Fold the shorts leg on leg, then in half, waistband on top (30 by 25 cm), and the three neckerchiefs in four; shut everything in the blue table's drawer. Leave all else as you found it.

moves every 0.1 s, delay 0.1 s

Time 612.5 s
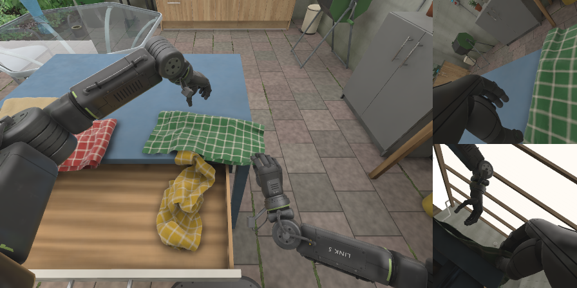C550 R528617330477530592492405529000t514536602i518548605m503549605r490545602l477546592e606605251 L486595375486598515424499435046t513490605i518431605m503432605r489431602l477429592e419565306 E500550

L530501493501511506500
L533501493501513507500
L536501493501514508500
L538501492500515508500
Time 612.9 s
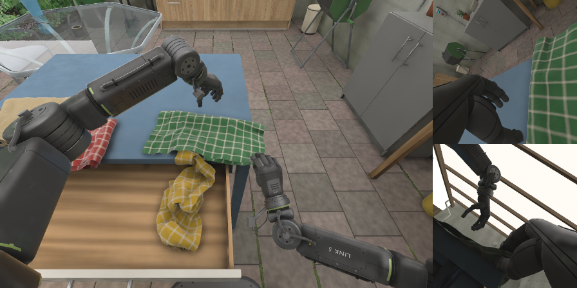C550 R528617330477530592492405529000t514536602i518548605m503549605r490545602l477546592e606605251 L497596374481596518416493446046t513490605i518431605m503432605r489431602l477429592e429564309 E500550

L540503491500515508500e536490508
L542503491500515508500e537483507
L543503491501515508500
L543504491501515508500
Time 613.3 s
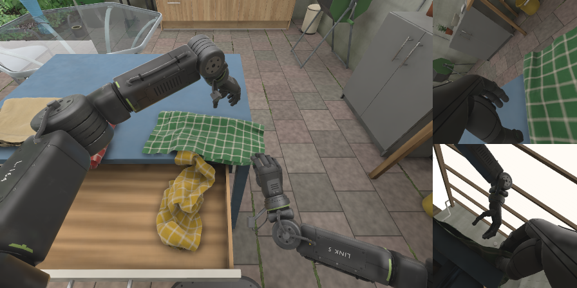C550 R528617330477530592492405529000t514536602i518548605m503549605r490545602l477546592e606605251 L510597371475594522409485462046t513490605i518431605m503432605r489431602l477429592e441560312 E500550

L542507490501514508500
L541509490500513507500
L540512491500512506500e545493497
L538513491501511505500e543492496
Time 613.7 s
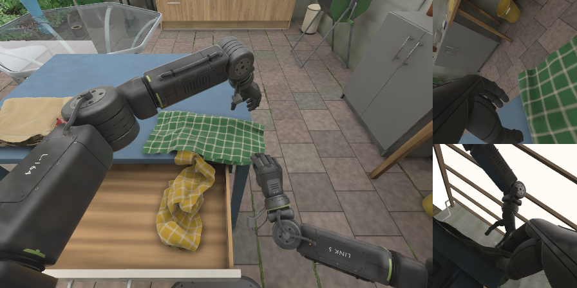C550 R528616330477530592492405529000t514536602i518548605m503549605r490545602l477546592e606605251 L524599368470592526406476477046t513490605i518431605m503432605r489431602l477429592e456558312 E500550

L535514492501510505500
L532514492501509505500
L528514493500508504500
L523512494500507503500
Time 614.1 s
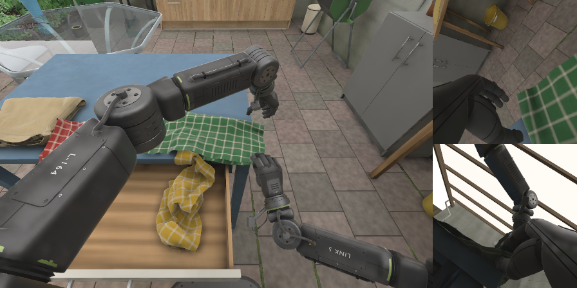C550 R528616330477530592492405529000t514536602i518548605m503549605r490545602l477546592e606605251 L536604366468590530405470487046t513490605i518431605m503432605r489431602l477429592e469557309 E500550

L515507496
L507503497
hold
L499499498501500500500
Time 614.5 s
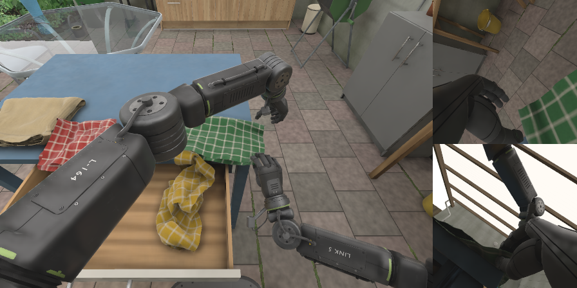C550 R528616330477530592492405529000t514536602i518548605m503549605r490545602l477546592e606605251 L541607365467589532406468492046t513490605i518431605m503432605r489431602l477429592e474558307 E500550

hold
L499499499
L498501499t500505500i500496500m500495500r500495500l500495500
L498504499t500506500i500495500m500494500r500494500l500496500
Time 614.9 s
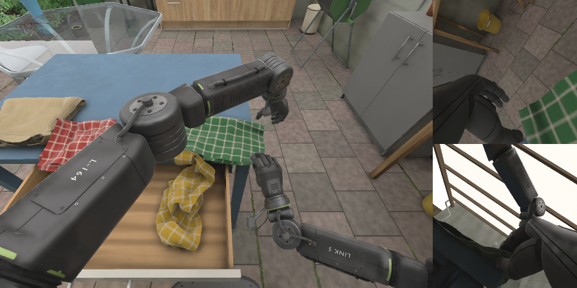C550 R528616330477530592492405529000t514536602i518548605m503549605r490545602l477546592e606605251 L541607365467589532406468492046t513490605i518431605m503431605r489431602l477429592e474558307 E500550

L497508498
L496511497l500499500
L495513497
L495514497
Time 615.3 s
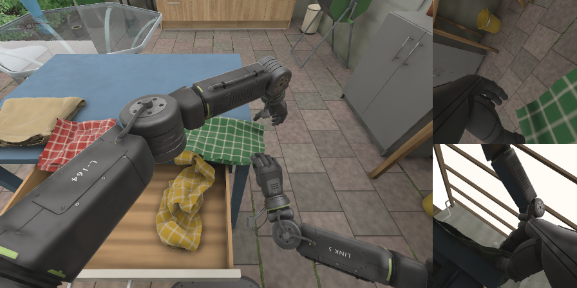C550 R528616330477530592492405529000t514536602i518548605m503549605r490545602l477546592e606605251 L541610365467589532406468492057t513496605i518426605m503426605r489426602l477425592e473560307 E500550

L496515497
L496515497
L497514498
L497511498
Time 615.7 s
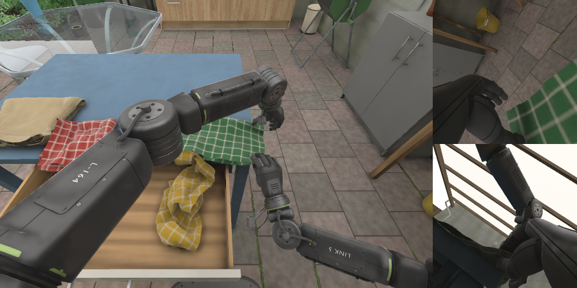C550 R528616330477530592492405529000t514536602i518548605m503549605r490545602l477546592e606605251 L539615364467589532406468492057t513496605i518426605m503426605r489425602l477424591e472563307 E500550

L497508499
hold
L498501499
hold
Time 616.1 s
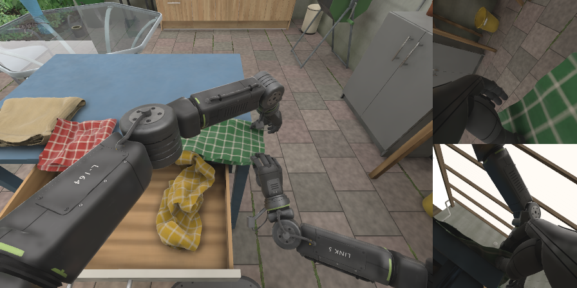C550 R528616330477530592492405529000t514536602i518548605m503549605r490545602l477546592e606605251 L539618364467589532406468492057t513496605i518426605m503426605r489425602l477424591e471564307 E500550

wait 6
L498499499t500495500i500506500m500506500r500506500l500506500
L497499499t500490500i500512500m500511500r500512500l500511500
L496499499t500489500i500512500m500512500r500512500l500511500
Lt500490500m500511500r500510500l500505500
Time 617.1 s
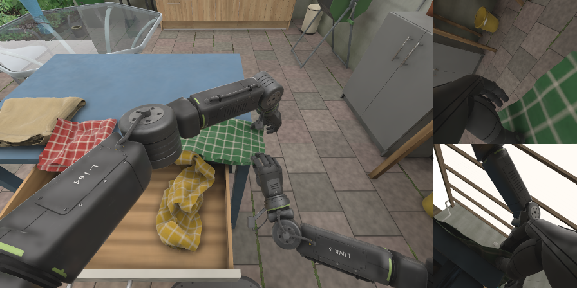C550 R528616330477530592492405529000t514536602i518548605m503549605r490545602l477546592e606605251 L539618364467589532406468492043t513489605i518435605m503434606r489434602l477433592e471564308 E500550

L497499498t500492500i500505500m500505500r500505500l500505500
L497499498t500496500m500503500r500503500
L497499499t500498499m500502499r500503500l500505500
L496499499t501492498i500504499m500505499r500507500l500507500
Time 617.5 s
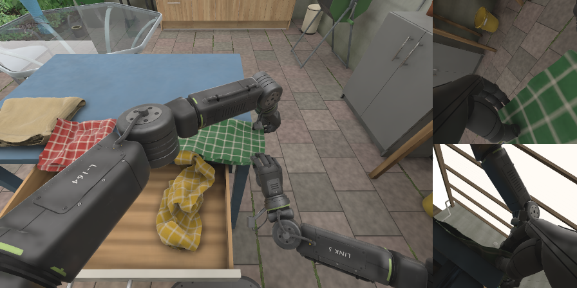C550 R528616330477530592492405529000t514536602i518548605m503549605r490545602l477546592e606605251 L538618364467589532406468492027t513481605i518441605m503441605r489441602l477439592e470564308 E500550

Lt501487497i499507499m500506499
L496499499l500504500
Lt500495499r500503500l500503500
L497499499t500501500i500501500m500502500r500503500l500504500
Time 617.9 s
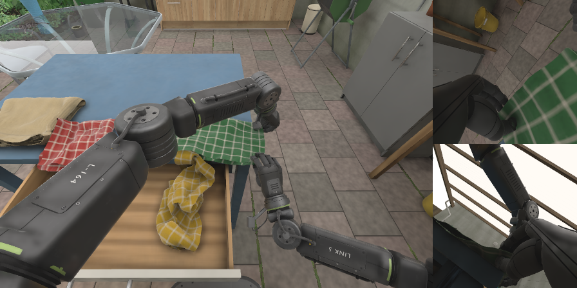C550 R528616330477530592492405529000t514536602i518548605m503549605r490545602l477546592e606605251 L537618364467589532406468492010t514470602i517448604m503447604r489448602l477446592e469564308 E500550

Lt500503501r500503500
Lt500504501r500503500
Li500499500l500501500
Lt499503501l500501500
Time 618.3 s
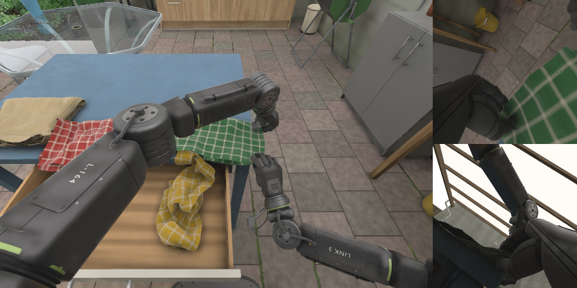C550 R528616330477530592492405529000t514536602i518548605m503549605r490545602l477546592e606605251 L537618364467589532406468492012t513473603i517448604m503448604r489452602l477450592e468564308 E500550

Li500499501
Lt500502501
Lm500500501
Lr500501500l500501500
Lt500496499i500503499m500502500
Lt501490498i500506499m500503499l500501500
L498498499t501486496i500508498m500504499r500501500l500501500
Lt501488496m500504499l500501500
